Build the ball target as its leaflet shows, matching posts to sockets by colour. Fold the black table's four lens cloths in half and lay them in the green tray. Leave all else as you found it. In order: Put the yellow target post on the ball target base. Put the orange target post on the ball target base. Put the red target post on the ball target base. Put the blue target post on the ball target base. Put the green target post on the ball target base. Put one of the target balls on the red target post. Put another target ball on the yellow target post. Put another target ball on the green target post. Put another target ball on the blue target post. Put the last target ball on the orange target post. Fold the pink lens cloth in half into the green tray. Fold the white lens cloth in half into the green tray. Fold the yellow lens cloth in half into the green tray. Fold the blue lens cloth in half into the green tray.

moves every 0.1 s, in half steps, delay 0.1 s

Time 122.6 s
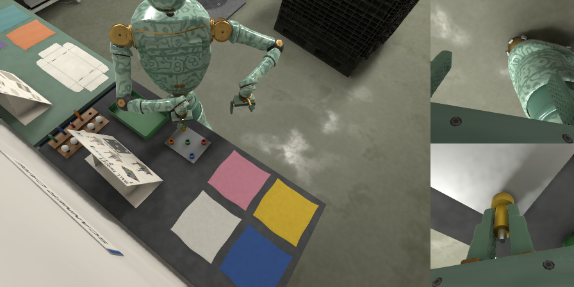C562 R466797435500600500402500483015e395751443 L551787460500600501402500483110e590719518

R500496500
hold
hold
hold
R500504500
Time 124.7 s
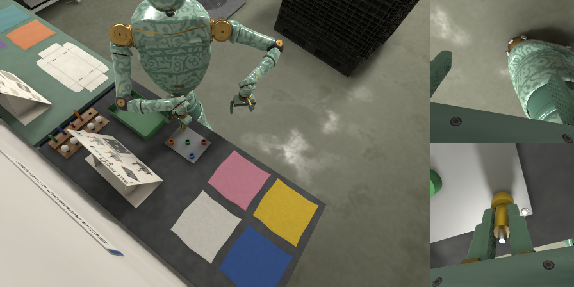C562 R466798436500600499424500565015e395746439 L551787460500600501402500483110e590719518

R496502497e500416443
Re498464479
hold
hold
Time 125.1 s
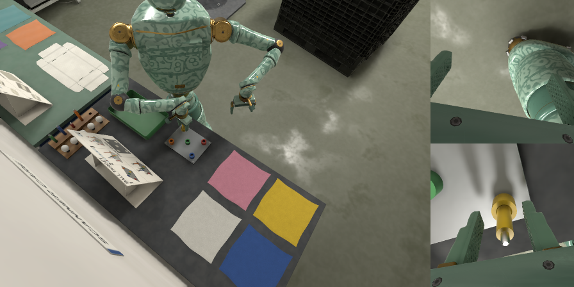C562 R467798435500600499424500565046e395735431 L551787460500600501402500483110e590719518

hold
hold
hold
hold
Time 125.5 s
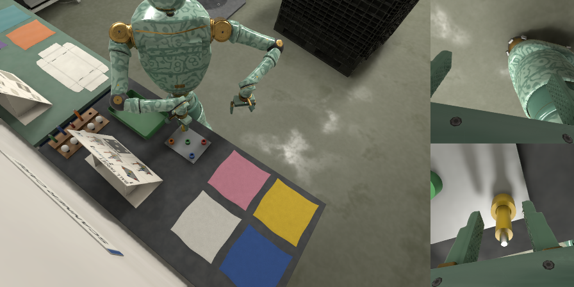C562 R466798435500600500424500565046e395735431 L551787460500600501402500483110e590719518

hold
hold
R502484502e517418460
R500468500e528370446
R495458495500502500500e525376460
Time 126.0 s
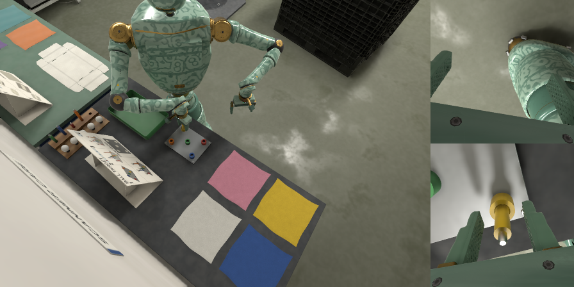C562 R467797436500600500424500565046e396730429 L551787460500600501402500483110e590719518

R492444499e514392476
R488424498e507390483
R471424493502492502500e481406491
R447440491502482502500
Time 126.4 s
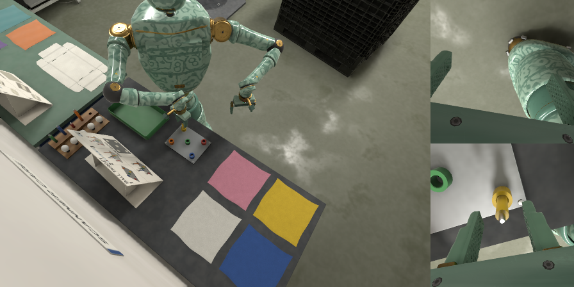C562 R466785435501600499425501566046e399705422 L551787460500600501402500483110e590719518

R423460486502474500500
R408474482502468500500
R398482478502466500500
R396486480502466500500
